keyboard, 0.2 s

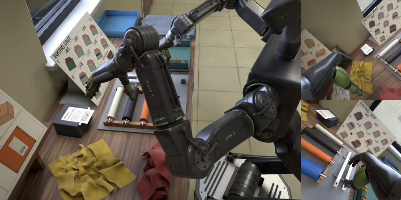R 7 700 999, 0 100 0, -99 0 15, 51, tips 15 14 124, 24 79 125, 6 80 125, -10 40 66, -22 39 60. L -132 501 581, -1 100 0, 95 1 -30, 96, tips 15 12 123, 21 -106 124, 4 -106 125, -13 -107 122, -28 -104 102. Base. Camera 829, -3 67 74, 100 5 0

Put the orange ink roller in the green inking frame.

R> a16 s44
